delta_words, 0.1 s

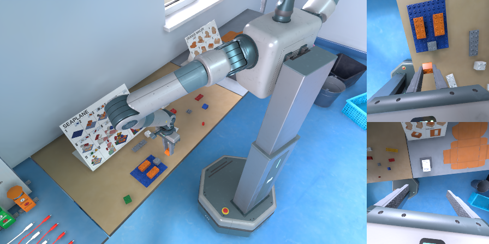R 510 619 1472, 0 100 0, 81 0 59, 128. L -77 1101 792, 0 100 0, -76 0 66, 30. Base. Camera 1168, 0 74 67, 100 0 0

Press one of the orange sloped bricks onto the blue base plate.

R right 0 tipaway 0 L left 56 down 1 near 69 tipaway 0 close 30 B500500500
